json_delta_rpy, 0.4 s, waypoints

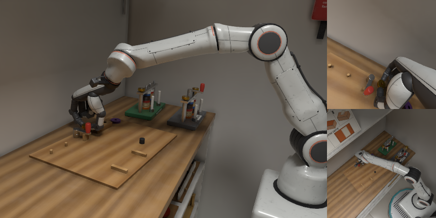R 769 218 883, 0 -1 -100, 100 -9 0, 11, tips 25 43 154, 25 88 156, 9 62 97, -14 57 87, -30 57 78. Base. Camera 168 930 1276, 39 -87 -31, -90 -43 9

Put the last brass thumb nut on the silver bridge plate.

{"arm": {"position": {"x": -2.2, "y": -38.5, "z": 50.0}, "rotation": {"roll": -0.2, "pitch": 0.0, "yaw": 0.1}, "grip": 0.00, "thumb": {"thumb_x": 0.8, "thumb_y": 6.6, "thumb_z": -2.2}, "index": {"index_x": 1.1, "index_y": -6.6, "index_z": -2.5}, "middle": {"middle_x": 0.0, "middle_y": 0.5, "middle_z": -5.8}, "ring": {"ring_x": 0.1, "ring_y": 1.4, "ring_z": -5.8}, "little": {"little_x": -0.3, "little_y": 1.5, "little_z": -4.4}}, "base": {"forward": 0.0, "left": 0.1, "turn_left": 0.0}}
